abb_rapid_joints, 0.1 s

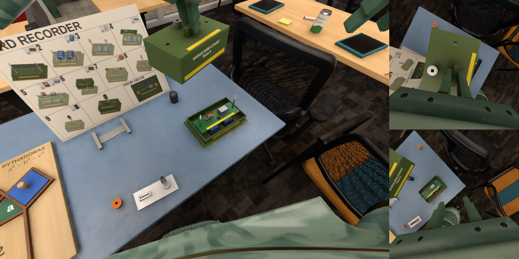R joints 161 74 -102 127 164 -136 -67, 366 -334 362, 33 -5 -94, -14 -99 0, 44. L joints 115 -4 -77 60 127 -109 -132, 565 -102 294, 19 -24 -95, -80 -60 0, 14. Torso joints 249. Base. Camera 173 -16 469, 53 -13 -84, -23 -97 0
T_ROB_R: MoveAbsJ [161.1,74.5,-102.0,127.5,164.1,-135.7,-66.8], vmax, fine, tool0;
T_ROB_R: g_MoveTo 43.9;
T_ROB_L: MoveAbsJ [115.4,-4.3,-77.3,60.2,126.9,-108.6,-132.4], vmax, fine, tool0;
T_ROB_L: g_MoveTo 13.5;
Set_torso [249.1];
Set_base [0.0,0.0,0.0];

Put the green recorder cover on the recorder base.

T_ROB_R: MoveAbsJ [161.4,74.4,-102.0,127.4,164.4,-135.9,-66.6], vmax, fine, tool0;
T_ROB_L: MoveAbsJ [108.1,-2.0,-77.5,65.1,121.4,-103.9,-142.3], vmax, fine, tool0;
T_ROB_L: g_MoveTo 0.0;
Set_torso [248.3];
Set_base [-0.1,0.1,0.0];
